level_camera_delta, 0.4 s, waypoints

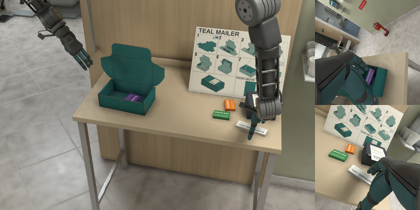R 362 941 1136, -14 99 7, 40 -1 92, 96, tips 15 -11 124, 21 101 126, 4 105 125, -13 106 122. L -340 824 1449, 34 92 22, -55 1 83, 73, tips 15 -3 124, 21 -91 126, 4 -90 125, -13 -92 121. Base. Camera 1807, -1 59 81, 100 1 0

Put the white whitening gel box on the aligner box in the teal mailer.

R535504487499511501499t500499500i500504498m500499500r500500500 L500500500500500500501t500500500i500500500m500500500r500500500 B500500500
